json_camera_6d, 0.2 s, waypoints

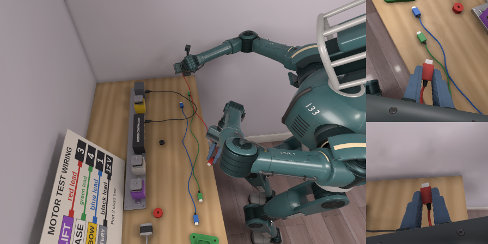R -5 -279 1281, -19 -8 98, 96 -22 17, 17. L 116 144 948, -34 89 29, -83 -43 36, 17. Base. Camera 936, -2 -64 -77
{"right": {"position": [-0.005, -0.279, 1.281], "rotation": [-0.198, -0.973, -0.118, 0.961, -0.217, 0.172], "gripper": 0.017}, "left": {"position": [0.116, 0.144, 0.948], "rotation": [-0.447, 0.116, -0.887, -0.826, -0.434, 0.360], "gripper": 0.017}, "base": [0.000, 0.000, 0.000]}

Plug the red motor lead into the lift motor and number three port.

{"right": {"position": [0.036, -0.286, 1.257], "rotation": [-0.225, -0.967, -0.118, 0.953, -0.243, 0.179], "gripper": 0.000}, "left": {"position": [0.125, 0.137, 0.916], "rotation": [-0.508, 0.083, -0.857, -0.768, -0.494, 0.407], "gripper": 0.000}, "base": [0.000, 0.000, 0.000]}
